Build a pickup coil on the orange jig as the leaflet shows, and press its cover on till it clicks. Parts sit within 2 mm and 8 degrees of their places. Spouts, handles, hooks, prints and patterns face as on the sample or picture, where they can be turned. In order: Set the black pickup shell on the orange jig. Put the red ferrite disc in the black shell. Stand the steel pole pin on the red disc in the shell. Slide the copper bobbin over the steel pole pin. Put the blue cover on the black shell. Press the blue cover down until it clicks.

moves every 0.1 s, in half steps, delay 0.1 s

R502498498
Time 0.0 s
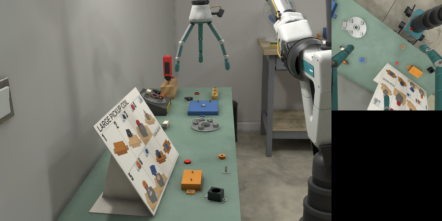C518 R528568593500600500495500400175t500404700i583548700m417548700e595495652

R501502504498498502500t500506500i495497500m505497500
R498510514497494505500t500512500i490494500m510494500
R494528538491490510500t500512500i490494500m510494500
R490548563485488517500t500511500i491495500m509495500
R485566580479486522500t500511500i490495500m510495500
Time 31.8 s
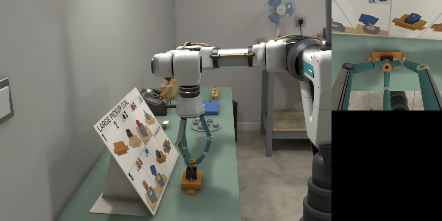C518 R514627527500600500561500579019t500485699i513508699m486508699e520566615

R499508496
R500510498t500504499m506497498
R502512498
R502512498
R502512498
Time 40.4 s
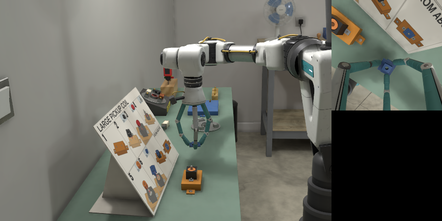C518 R519630564500600500498500600034t500478699i520512699m479512699e542567651

R496482369498514500500
R488484370498514500500
R481488377500512500500
R477492388500512500500
R480498416500508500500
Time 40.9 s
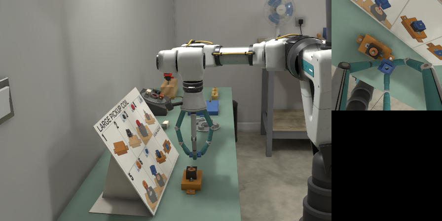C518 R517627536500600500509500600034t500478699i520512699m479512699e524566626

R484504444498508500500
R491504473
hold
hold
hold
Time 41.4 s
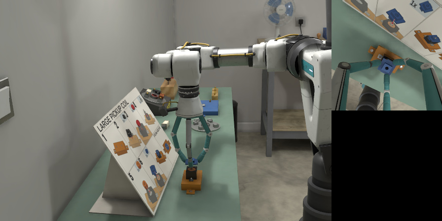C518 R514627527501600500513500599034t500478699i520512699m479512699e520566615

hold
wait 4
R502500498502500502500
R502504498
R501506496
R502508498502500500500
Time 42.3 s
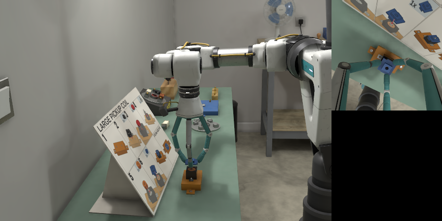C518 R514628527500600500513500599034t500478699i520512699m479512699e520566614

R502510498
R502512498
R502512498
R502512498
R502512498
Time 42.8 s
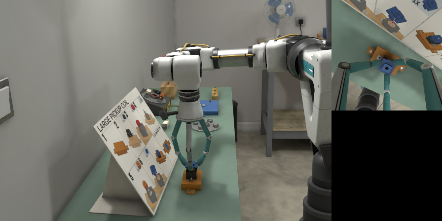C518 R514630527500600501513499599034t500478699i520512699m479512699e520567614

R502512498
R502508498
hold
hold
Rt500509498i487492496m513492496
